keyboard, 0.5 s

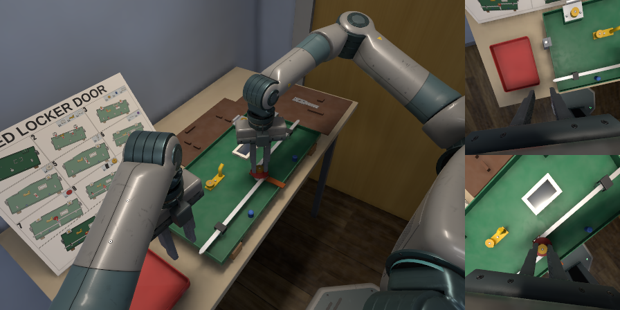R 52 637 616, 0 100 1, 100 0 8, 23. L -133 558 323, 0 100 0, 65 0 76, 40. Camera 686, -3 69 73, 100 5 0

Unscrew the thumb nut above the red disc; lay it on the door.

R> r1 q62 x23
